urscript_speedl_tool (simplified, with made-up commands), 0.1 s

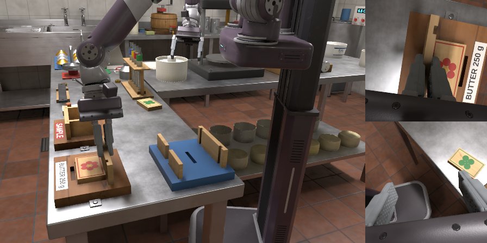R 20 227 1205, -11 73 -67, -99 -2 14, 94. L -168 344 629, 14 92 -37, -93 0 -36, 11. Base. Camera 413, 1 39 92, 100 -3 0

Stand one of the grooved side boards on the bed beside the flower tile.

right: speedl(in_tool([0.000, 0.000, 0.000, 0.00, 0.00, 0.00]), a=5)
right: rq_move(0)
left: speedl(in_tool([0.004, -0.007, 0.003, 0.00, 0.00, 0.00]), a=5)
left: rq_move(173)
set_base([0.000, 0.000, 0.00])
